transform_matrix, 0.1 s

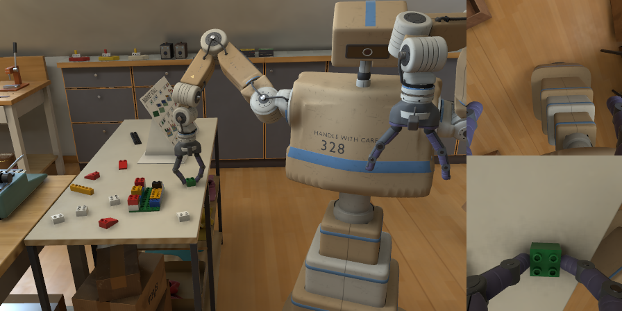R 61 -560 22, 0 0 -100, -63 78 0, 28, tips 0 -22 147, 0 23 147. L 388 129 292, 0 0 -100, 0 -100 0, 126, tips 0 75 146, 0 -74 147. Base. Camera 1283 96 666, -86 -34 -38, -36 93 -3
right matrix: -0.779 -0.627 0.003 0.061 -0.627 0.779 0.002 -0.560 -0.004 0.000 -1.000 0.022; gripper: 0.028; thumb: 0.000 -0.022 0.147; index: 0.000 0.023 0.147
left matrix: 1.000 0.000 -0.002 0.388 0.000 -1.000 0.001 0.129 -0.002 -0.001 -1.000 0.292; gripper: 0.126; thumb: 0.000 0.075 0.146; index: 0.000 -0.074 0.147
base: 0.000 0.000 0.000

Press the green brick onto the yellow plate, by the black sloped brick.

right matrix: -0.779 -0.627 0.003 0.061 -0.627 0.779 0.003 -0.560 -0.004 0.000 -1.000 0.022; gripper: 0.011; thumb: 0.000 -0.002 0.137; index: 0.000 -0.007 0.133
left matrix: 1.000 0.000 -0.003 0.389 0.000 -1.000 0.001 0.129 -0.003 -0.001 -1.000 0.292
